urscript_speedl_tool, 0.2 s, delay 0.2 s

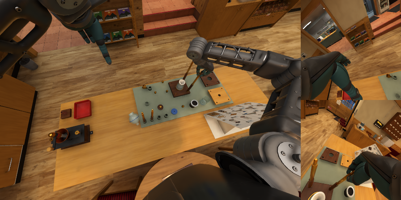R 317 527 405, 0 100 0, 100 0 -5, 3, tips 14 38 124, 24 57 125, 6 55 125, -10 43 56. L -158 234 280, 0 100 0, 52 0 -86, 96, tips 15 12 123, 21 -106 124, 4 -106 125, -13 -107 122. Head -31 67. Camera 798, 0 92 39, 100 0 0

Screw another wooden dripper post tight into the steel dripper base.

speedl(in_tool([0.000, 0.000, 0.000, 0.00, 0.00, 0.00]), a=5) # right
rq_move(255) # right
set_thumb([0.000, 0.000, 0.000]) # right
set_index([0.000, 0.000, 0.000]) # right
set_middle([0.000, 0.000, 0.000]) # right
set_ring([0.000, 0.000, 0.000]) # right
speedl(in_tool([0.000, 0.000, 0.000, 0.00, 0.00, 0.00]), a=5) # left
rq_move(0) # left
set_thumb([0.000, 0.000, 0.000]) # left
set_index([0.000, 0.000, 0.000]) # left
set_middle([0.000, 0.000, 0.000]) # left
set_ring([0.000, 0.000, 0.000]) # left
set_head([0.00, 0.00])
